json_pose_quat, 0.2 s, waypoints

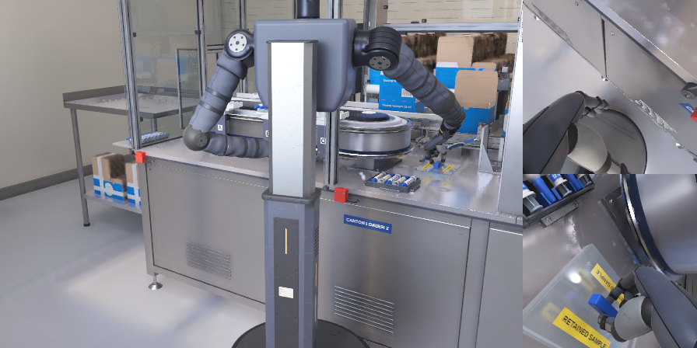R 638 -394 848, 26 -25 -93, 23 95 -20, 6, tips 15 32 124, 15 61 125, 6 44 69, -10 40 61, -21 40 55. L 239 81 765, -8 -69 -72, -51 -59 62, 96, tips 15 12 123, 21 -106 124, 4 -106 125, -13 -107 122, -28 -104 102. Base. Camera -1548 -453 1416, 90 34 -28, 35 -93 -2
{"right": {"position": [0.638, -0.394, 0.848], "rotation": [0.146, 0.098, 0.978, -0.115], "gripper": 0.006, "thumb": [0.015, 0.032, 0.124], "index": [0.015, 0.061, 0.125], "middle": [0.006, 0.044, 0.069], "ring": [-0.010, 0.040, 0.061], "little": [-0.021, 0.040, 0.055]}, "left": {"position": [0.239, 0.081, 0.765], "rotation": [0.366, 0.890, -0.262, 0.064], "gripper": 0.096, "thumb": [0.015, 0.012, 0.123], "index": [0.021, -0.106, 0.124], "middle": [0.004, -0.106, 0.125], "ring": [-0.013, -0.107, 0.122], "little": [-0.028, -0.104, 0.102]}, "base": [0.000, 0.000, 0.000]}

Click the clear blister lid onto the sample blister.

{"right": {"position": [0.637, -0.393, 0.854], "rotation": [0.145, 0.107, 0.977, -0.117], "gripper": 0.000, "thumb": [0.015, 0.038, 0.122], "index": [0.016, 0.054, 0.123], "middle": [0.006, 0.044, 0.066], "ring": [-0.010, 0.040, 0.058], "little": [-0.021, 0.040, 0.053]}}
